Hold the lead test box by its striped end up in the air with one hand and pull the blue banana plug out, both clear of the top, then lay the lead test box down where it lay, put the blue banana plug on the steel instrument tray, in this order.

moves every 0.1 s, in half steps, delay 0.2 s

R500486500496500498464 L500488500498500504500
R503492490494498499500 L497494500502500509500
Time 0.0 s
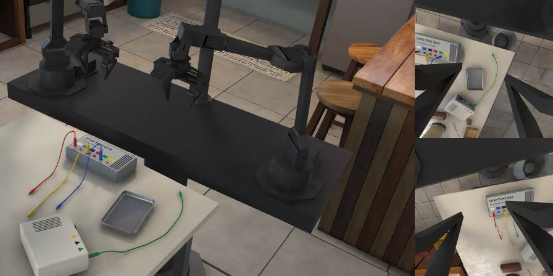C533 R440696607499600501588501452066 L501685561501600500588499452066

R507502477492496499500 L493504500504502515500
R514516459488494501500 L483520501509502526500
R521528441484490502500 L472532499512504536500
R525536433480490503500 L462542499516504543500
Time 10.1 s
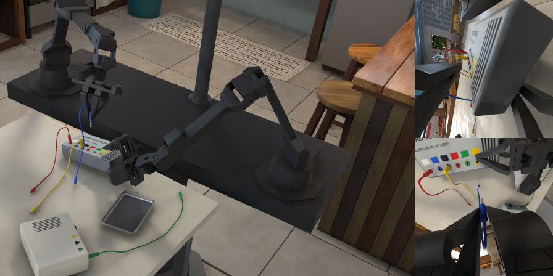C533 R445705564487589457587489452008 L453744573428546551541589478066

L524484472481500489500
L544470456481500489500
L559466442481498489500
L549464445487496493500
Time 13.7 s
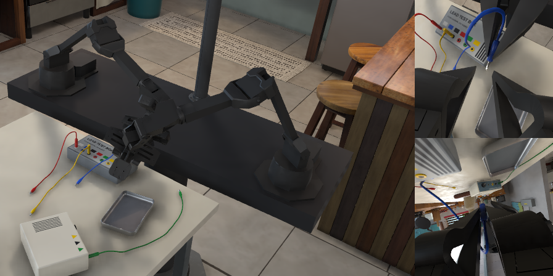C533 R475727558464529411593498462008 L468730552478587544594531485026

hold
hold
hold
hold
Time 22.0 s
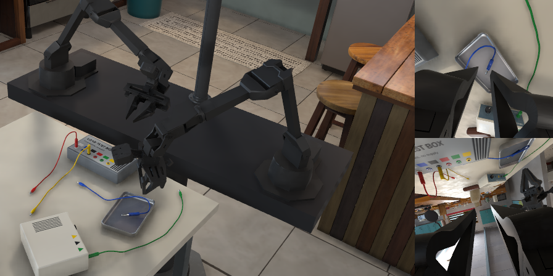C533 R472714584464529412592498462024 L486735529483598503533509406020

L594462537498500501500
L569470525497500502500
L540476512
L519480505
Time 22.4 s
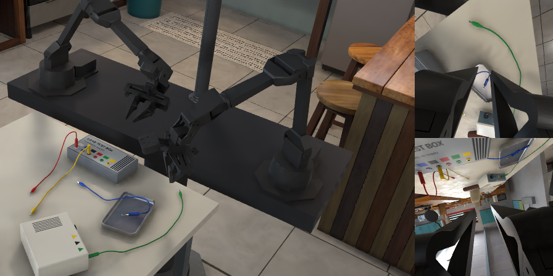C533 R472714584464529412592498462024 L503730537486599504533508406020

hold
hold
L498480497
hold
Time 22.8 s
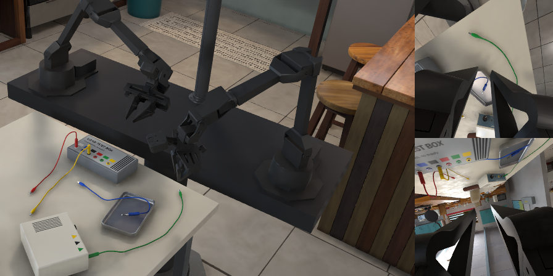C533 R472714584464529412592498462024 L506730538487599504533508406020

hold
hold
hold
hold
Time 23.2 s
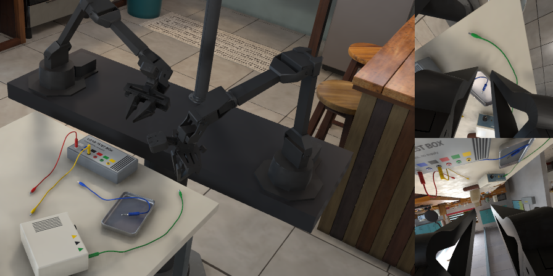C533 R472714584464529412592498462024 L506730538487599504533508406020

hold
hold
hold
hold
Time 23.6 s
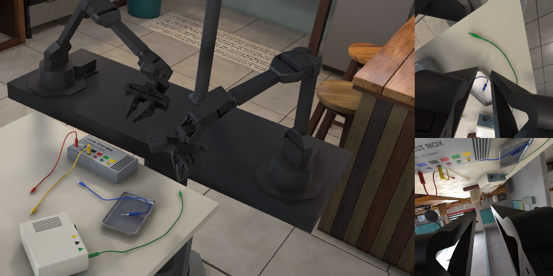C533 R472714584464529412592498462024 L506730538487599504533508406020

hold
hold
hold
hold
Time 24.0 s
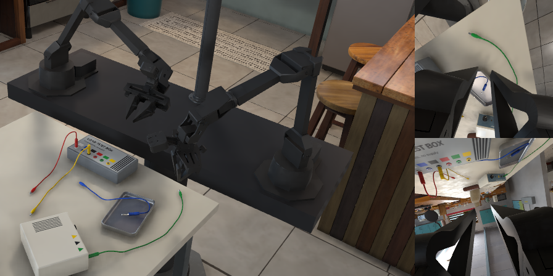C533 R472714584464529412592498462024 L506730538487599504533508406020

hold
hold
hold
hold
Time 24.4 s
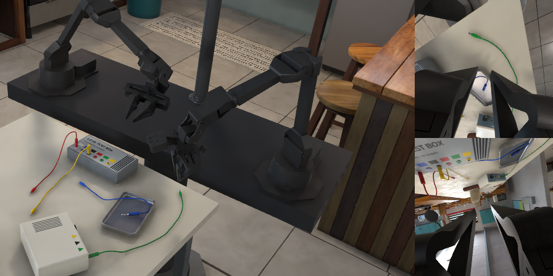C533 R472714584464529412592498462024 L506730538487599504533508406020

hold
hold
hold
hold
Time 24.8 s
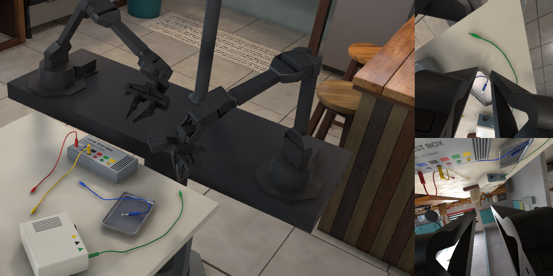C533 R472714584464529412592498462024 L506730538487599504533508406020

hold
hold
hold
hold
